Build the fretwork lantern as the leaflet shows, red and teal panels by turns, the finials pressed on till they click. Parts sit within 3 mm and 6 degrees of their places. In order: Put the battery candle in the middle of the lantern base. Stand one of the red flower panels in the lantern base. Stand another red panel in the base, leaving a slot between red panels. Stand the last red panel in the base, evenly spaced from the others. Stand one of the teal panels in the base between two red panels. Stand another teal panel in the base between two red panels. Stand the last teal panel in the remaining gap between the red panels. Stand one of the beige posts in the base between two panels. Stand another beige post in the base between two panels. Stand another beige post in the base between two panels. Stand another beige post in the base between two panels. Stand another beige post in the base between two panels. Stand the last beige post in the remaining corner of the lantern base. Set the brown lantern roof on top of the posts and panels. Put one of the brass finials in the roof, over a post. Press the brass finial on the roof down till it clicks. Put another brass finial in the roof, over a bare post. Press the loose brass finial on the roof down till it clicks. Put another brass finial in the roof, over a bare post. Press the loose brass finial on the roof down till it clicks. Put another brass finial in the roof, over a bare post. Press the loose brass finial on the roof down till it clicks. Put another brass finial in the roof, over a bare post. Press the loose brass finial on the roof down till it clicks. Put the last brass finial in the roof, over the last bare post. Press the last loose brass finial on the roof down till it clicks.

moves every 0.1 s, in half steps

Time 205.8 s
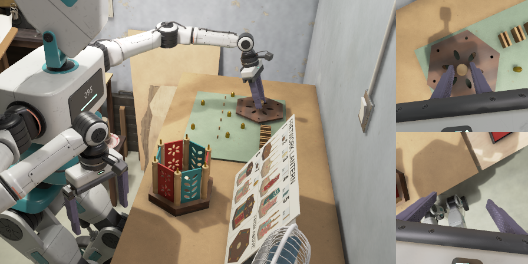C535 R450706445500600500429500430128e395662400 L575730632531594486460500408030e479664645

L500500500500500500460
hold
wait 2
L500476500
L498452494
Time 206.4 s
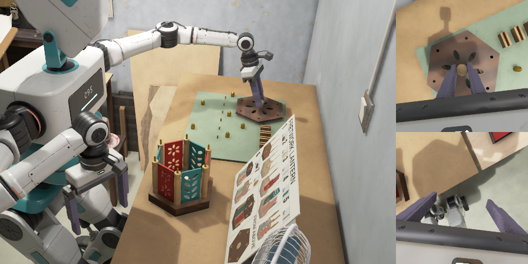C535 R450706445500600500429500430128e395662400 L575729632531594486460500408027e479664645

L484438470
L468440444e476470520
L458448424e474474521
L450460414
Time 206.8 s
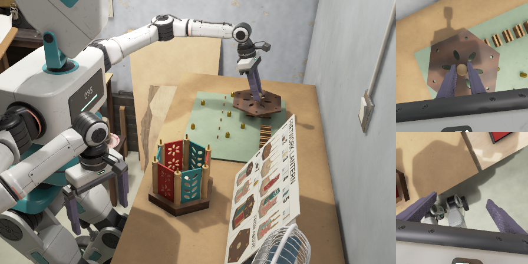C535 R450706445500600500429500430128e395662400 L569716622532594487461500408027e475659649

L449466410
L449468410
L449466410
L448466409
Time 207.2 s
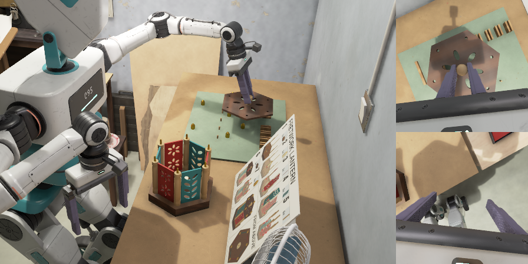C535 R450706445500600500429500430128e395662400 L557709603532594487461500408027e473657650

L450466408e510478488
L450466408
L448466409501500502500
L448466409
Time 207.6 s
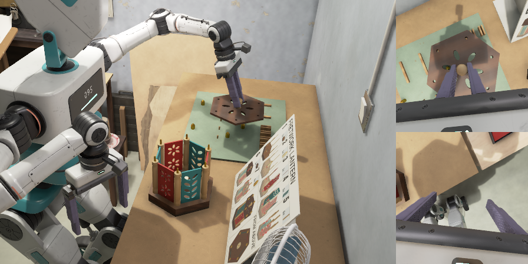C535 R450706445500600500429500430128e395662400 L547703585532594487461500408027e475652647

L448466409498500501500
L449466410e521468466
L449466410e524460457
L449466410
